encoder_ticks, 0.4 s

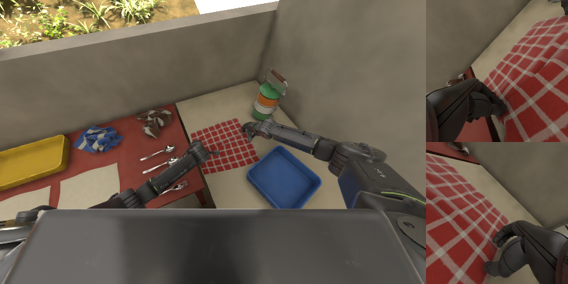R joints 48 40 -83 76 40 -29 34, 559 -188 813, 0 0 -100, 92 39 0, 36, tips 13 15 104, 20 64 105, 5 64 105, -8 33 55, -18 33 50. L joints 14 16 -51 95 -14 -76 68, 453 68 813, 0 0 -100, -97 -25 0, 0, tips 13 -40 105, 22 -39 105, 5 -38 105, -8 -34 52, -17 -33 47. Torso joints 839. Base. Head 0 60. Camera 119 -1 1492, 50 0 -87, 0 -100 0
2599,2499,1100,2908,2504,1715,2437,36,13,15,104,20,64,105,5,64,105,-8,33,55,-18,33,50,2203,2226,1472,3126,1891,1180,2826,0,13,-40,105,22,-39,105,5,-38,105,-8,-34,52,-17,-33,47,839,0,0,2048,2048,2730

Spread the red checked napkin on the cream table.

2597,2515,1106,2940,2493,1702,2448,44,14,11,105,20,68,105,5,68,105,-8,34,55,-18,33,50,2202,2226,1471,3123,1889,1183,2827,0,15,-62,94,16,-29,100,4,-29,99,-8,-34,49,-17,-34,44,839,0,0,2048,2049,2730
